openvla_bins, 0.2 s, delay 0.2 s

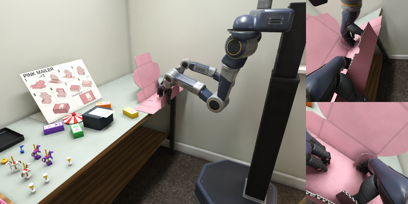R 113 -89 1484, -4 94 34, -88 -20 44, 81, tips 15 -1 124, 21 95 126, 4 95 125, -12 95 122, -28 96 107. L 91 -21 1353, -2 89 46, 26 45 -86, 96, tips 16 8 123, 21 -106 124, 4 -106 125, -12 -107 122, -28 -103 103. Base. Camera 1324, -2 -91 -41

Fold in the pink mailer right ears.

128 128 128 128 128 128 220 128 128 128 128 128 128 128 128 128 128 128 128 128 128 128 128 128 128 128 128 128 222 128 128 128 128 128 128 128 128 128 128 128 128 128 128 128 128 128 128
